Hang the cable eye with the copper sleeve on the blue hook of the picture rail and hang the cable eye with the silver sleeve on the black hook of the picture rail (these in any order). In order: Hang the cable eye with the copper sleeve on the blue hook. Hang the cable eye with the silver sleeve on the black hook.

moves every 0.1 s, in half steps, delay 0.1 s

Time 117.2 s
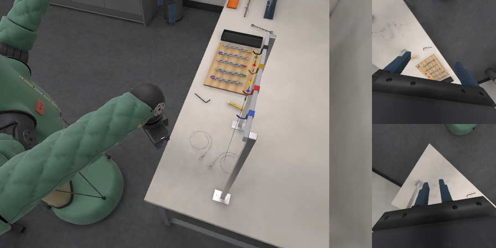C558 R479673339499600500442500581026e396593246 L481633456500600500459500591110e376600525

R543578550500490497500e589498555
R543578550502490499500e592504556
R543580550502490499500
R544578549502490499500
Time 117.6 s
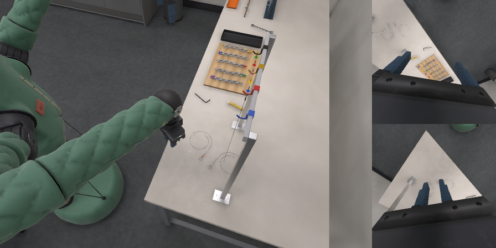C558 R489691349499600500436500577026e413593257 L480633456500600500459500591110e376600526

R544578549502490499500
R546580551500488497500
R543578550500488497500e599550551
R543578548502490499500e595560546
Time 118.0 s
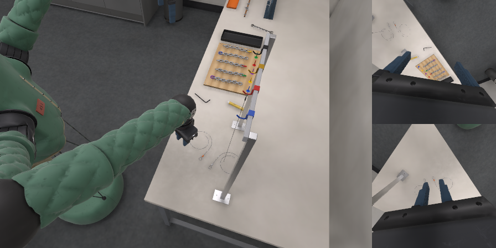C558 R498707359500600499430500572026e426596266 L481633456500600500459500591110e376600525

R544584545502492499500e589550558
R544586542500492497500e588558554
R542588536500492497500e586574541
R542590529e576570545 L496498501
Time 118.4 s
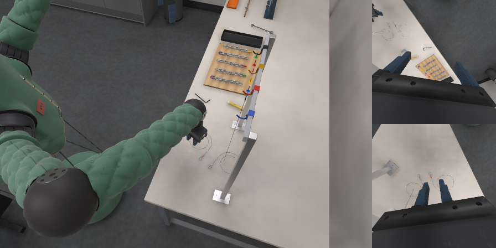C558 R509728369500600500425500567026e447610276 L480633456500600500459500591110e376600526

R540590523502498499500e568556557
R536592518
R535592514 L494496502
R532582506
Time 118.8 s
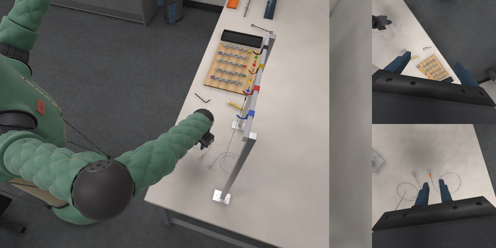C558 R517749373500600500425500566026e459621286 L480633456500600500459500591110e376600526

R524568499
R513546498
R506526498
R503510500
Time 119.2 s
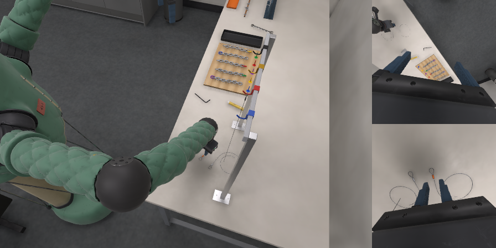C558 R521760372500600500425500566026e463626289 L480634456500600500459500591110e376600526

hold
hold
hold
hold
hold
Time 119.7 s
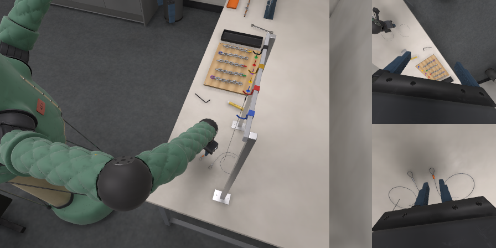C558 R522762372500600500425500566026e464627290 L480633456500600500459500591110e376600526

hold
R496494501
R494492499
R494492499
hold
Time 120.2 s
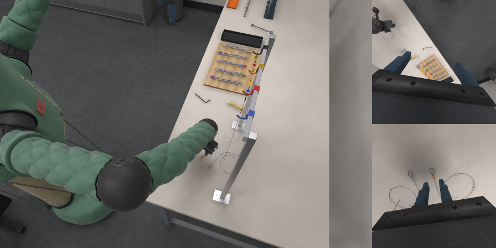C558 R521761372500600500425500566026e464627290 L480633456500600500459500591110e376600526

hold
R498504501
R500514503500498500500
R500526503500494500500
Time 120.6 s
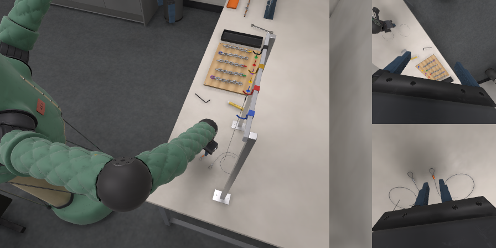C558 R521762372500600500425500566026e464627290 L480633456500600500459500591110e376600526

R500532503500494500500
R498532501
R498524501
R497518500
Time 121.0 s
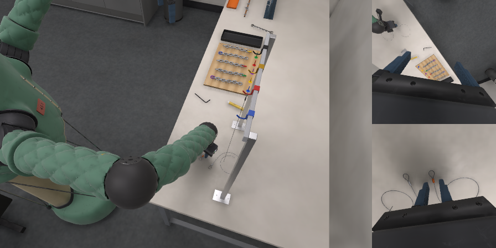C558 R522769373500600500423500563026e466631292 L480633456500600500459500591110e376600526

R497510500
R497502500
hold
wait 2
R497500502
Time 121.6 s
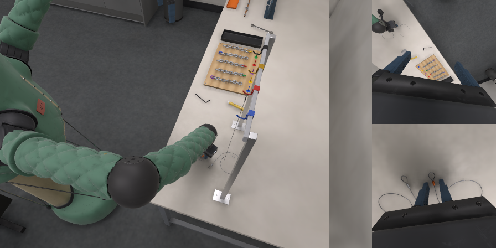C558 R522772373500600500423500563026e467633293 L480633456500600500459500591110e376600526

R497502502
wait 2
R498500501
R498496501500500500474
hold
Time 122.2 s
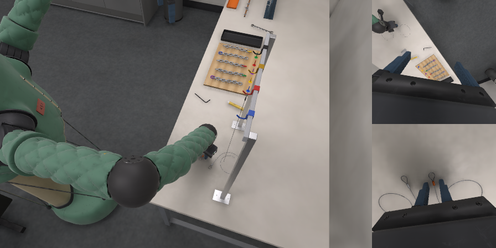C558 R522772373500600500423500563026e468633293 L480633456500600500459500591110e376600526

hold
R496496501
hold
hold
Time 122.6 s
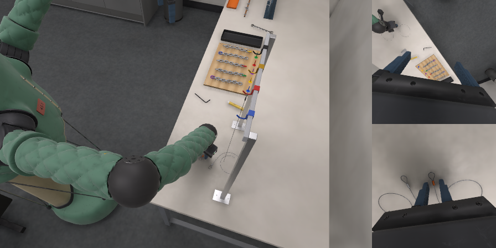C558 R522772373500600500423500563020e467633293 L480633456500600500459500591110e376600526

hold
hold
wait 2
R497482500
R497462500
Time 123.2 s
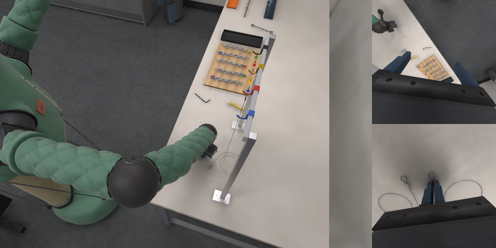C558 R522772373500600500423500563005e467633293 L480633456500600500459500591110e376600526

R494436502
R488414504
R476396508e474456489
R460392513498498501500
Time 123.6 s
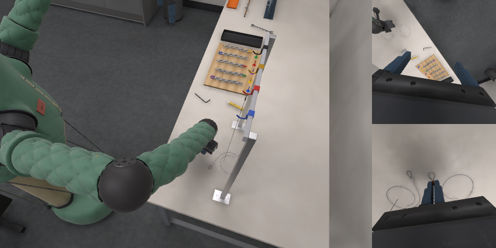C558 R521759373500600500423500563005e463627289 L480633456500600500459500591110e376600526

R452388516495488504500
R448390514489478508500
R450392510480462513500e493488500
R452392506472446513500e501492512
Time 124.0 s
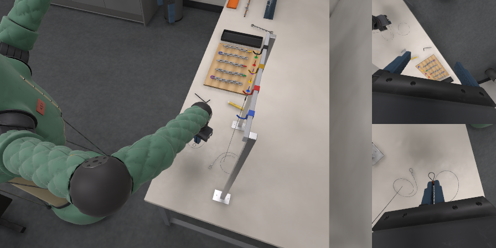C558 R512736376498600497418500557005e455615285 L480633456500600500459500591110e376600526

R455390496467438512500e505494516 L498498501
R458388491466438511500e500484523
R461386484465438506500e498488514
R464384479464438502500e490476513
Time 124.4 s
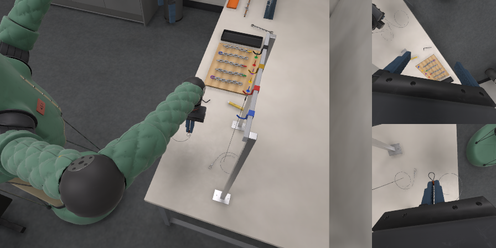C558 R502710375497595470401501512005e451610284 L481634456500600500459500591110e376600526

R470386473463438498500e478460514
R474388469462440493500e466450511
R476386468464438489500e456450495
R478388467468440487500e450456480
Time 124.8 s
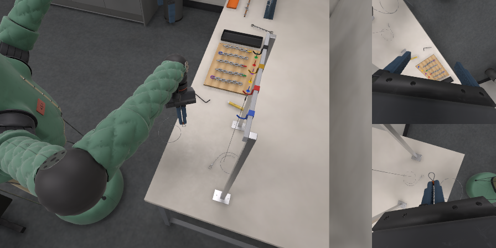C558 R496686368519584450406501466005e441600281 L480633456500600500459500591110e376600525

R482388463470440483500e445466464 L497498500
R488390464472440479500e441480449
R501392462475442476500e442496433
R516396461478444474500e446518418
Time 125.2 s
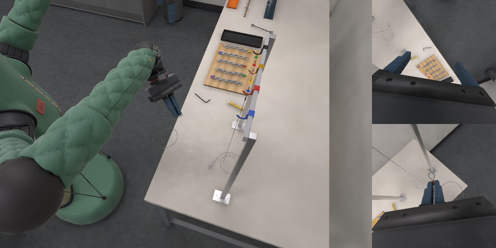C558 R493666362548571448427500432005e430595272 L480633456500600500459500591110e376600525

R536410461484448475500
R551420461486450475500
R565434463490462480500
R572448469495476486500
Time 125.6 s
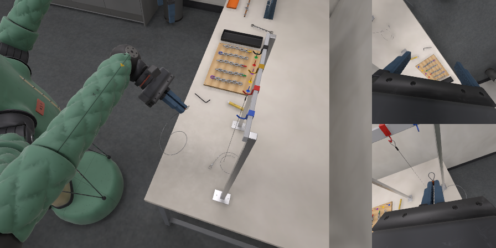C558 R502644351580551468463500407005e417606249 L480633456500600500459500591110e376600525

R574460475498486491500
R563472480e518520497 L496498505
R545482486e519510506
R527488492e514502509 L494496502
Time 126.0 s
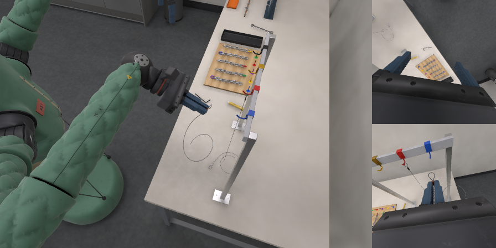C558 R516637346584547474471500404005e417610245 L481634456500600500459500591110e376600526

R509492496e512500509
Re512500509
hold
L497498500
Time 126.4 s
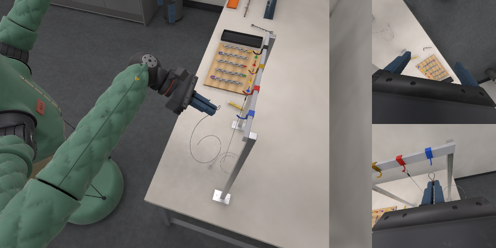C558 R520636345585547474471500404005e418611245 L480633456500600500459500591110e376600526

hold
hold
hold
hold
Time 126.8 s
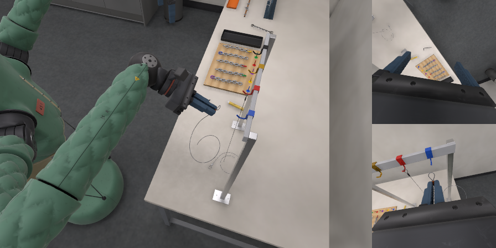C558 R520636345585547475471500404005e418611245 L480634456500600500459500591110e376600526

hold
hold
hold
R495496504 L497498502
hold
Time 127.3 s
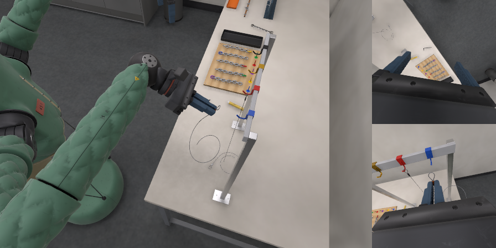C558 R520636345585547475471500404005e418610245 L480633456500600500459500591110e376600526

R496496501
hold
L496496501
R502496499
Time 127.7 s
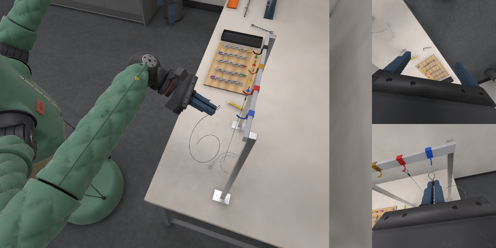C558 R520636345585547475471500404005e418611245 L480634456500600500459500591110e376600526

R509498498
R521500494
R531500492
R537500490
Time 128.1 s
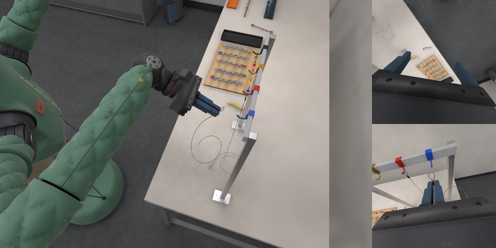C558 R524637344585547475471500404005e419611245 L480633456500600500459500591110e376600526

R534502489
R526506491
R518508494
R512508496
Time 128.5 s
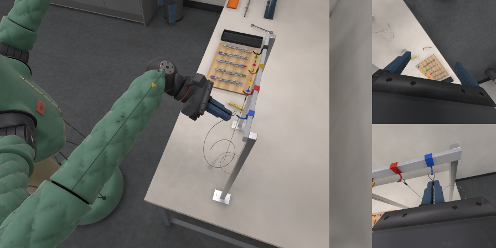C558 R532639341585547474471500404005e421612246 L480633456500600500459500591110e376600526

R510508497
R509506498
R509506498e518508511
R508504497
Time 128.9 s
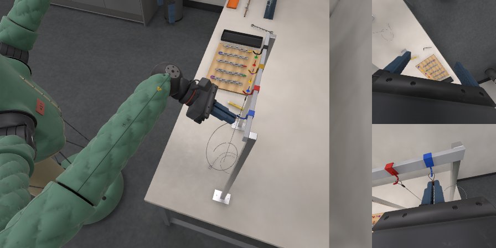C558 R534641341585547474471500404005e422613246 L480633456500600500459500591110e376600526

R505502496
hold
hold
hold
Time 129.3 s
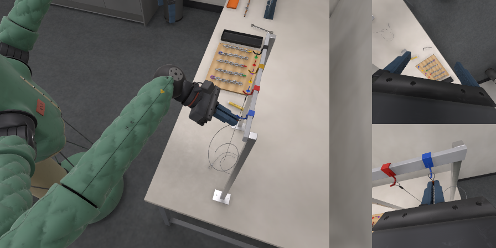C558 R536642340585547475471500404005e422614246 L480633456500600500459500591110e376600526

hold
R497496502500500500540
R498496501500500500540
R498496501500500500540
R496496501500500500531
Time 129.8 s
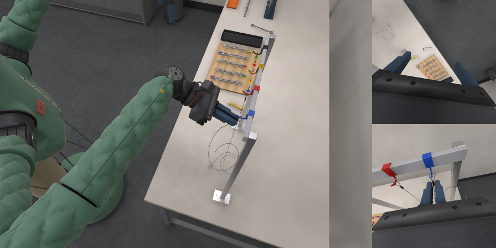C558 R536642340585547475471500404030e423614246 L480633456500600500459500591110e376600526

hold
hold
hold
hold
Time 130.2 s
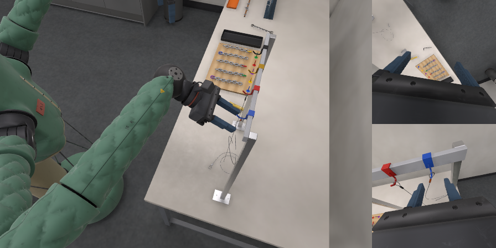C558 R536642340585547475471500404050e422614246 L480633456500600500459500591110e376600526

R484496505
R466494511
R437490520
R410490527500502500500
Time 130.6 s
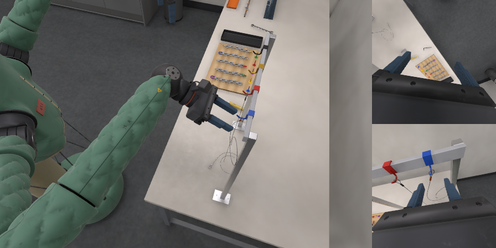C558 R533642341585547475471500404050e422614246 L480634456500600500459500591110e376600526

R396498535502514506500e499462528
R394512539505530516500e513442558
R420550540512546526500
R452586539517560530500
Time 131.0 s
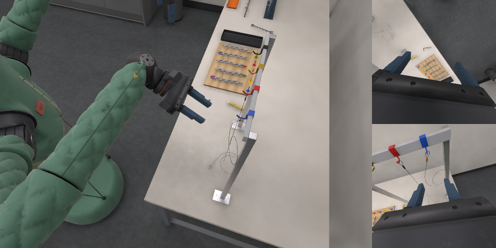C558 R512642348579552467461501408050e420606250 L480633456500600500459500591110e376600526

R480606533521566532500
R493614528526568531500e583502590
R500612520529566526500e581528567
R502612519533566520500e576542551
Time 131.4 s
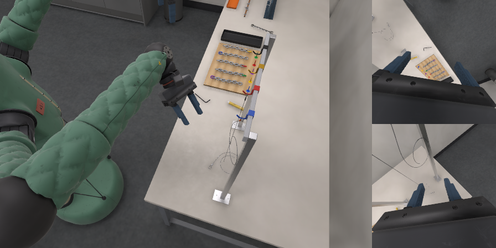C558 R507664355545573448423501436050e432599269 L481634456500600500459500591110e377600525

R501608522534566515500e568550537 L492494499
R501608524536566511500e561558521
R504610525538566507500
R506612525540566503476
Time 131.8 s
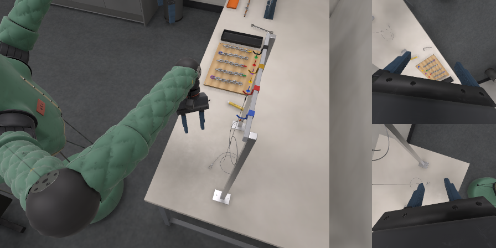C558 R508692360506590458401501487050e447612275 L480633456500600500459500591110e376600526

R510612520539564496500
R515610516538564491500
R520608513536562488500e522574469
R526606508532558486500e521572474
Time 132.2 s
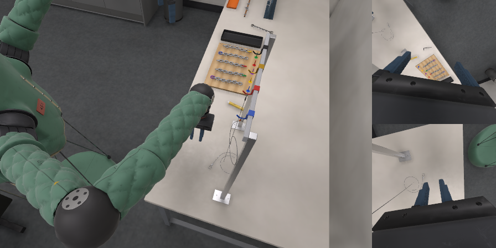C558 R511717364495599485407500536026e451626268 L480633456500600500459500591110e376600526

R535604504522540489500e526560495
R543602500513522490500
R548598497
R551592491e542528549 L498498504
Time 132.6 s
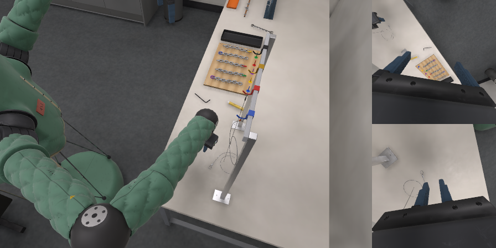C558 R520741365499600500420500560026e456637268 L480633456500600500459500591110e376600526

R549578488e539514556
R543560488e533516548
R530538490
R517522492
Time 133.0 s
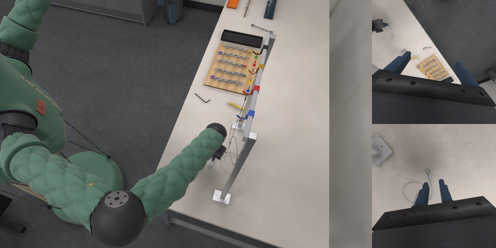C558 R530758362499600500420500560026e462639275 L481634456500600500459500591110e376600526

R508508497 L494496499
hold
hold
hold
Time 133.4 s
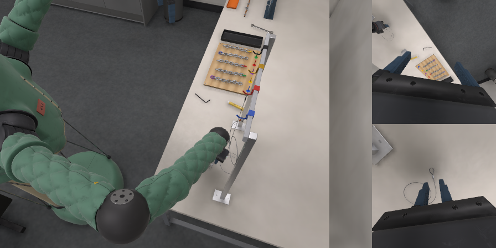C558 R532760361500600500419500559026e462640276 L480633456500600500459500591110e376600526

hold
hold
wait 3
R499496498
hold
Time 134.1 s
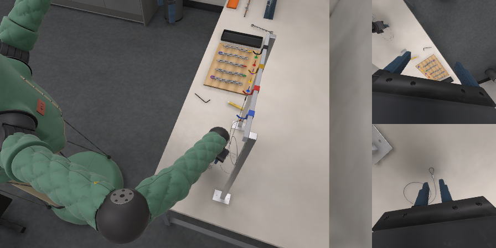C558 R532760362500600500419500559026e462640276 L480633456500600500459500591110e376600526

hold
hold
R497500500
R498508501
R501520502
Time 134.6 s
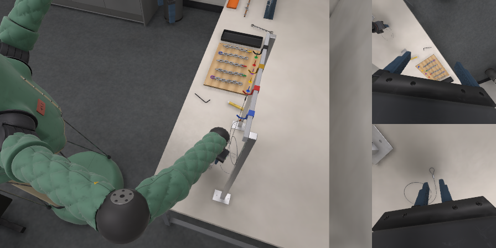C558 R532760361500600500419500559026e462640276 L480633456500600500459500591110e376600526

R501528502
R500530500
R500526500
R499522498
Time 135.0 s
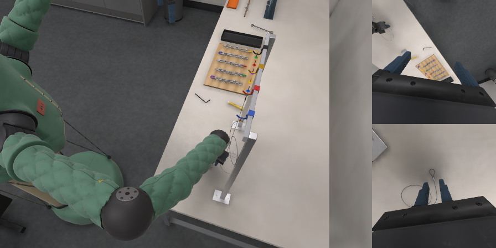C558 R533766361500600500419500559026e464643278 L480633456500600500459500591110e376600526

R497520500
R497512500e515510524
R497506500e515504526
R497502502e512504523
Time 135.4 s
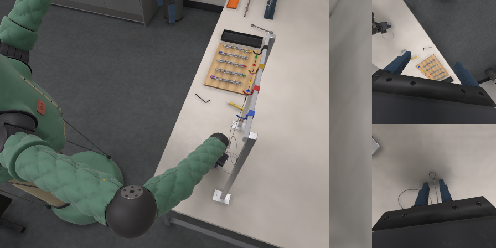C558 R533771361500600500419500559026e466644279 L480633456500600500459500591110e376600526

R497498502e510508517
R498498501500498500500e511512514
hold
hold
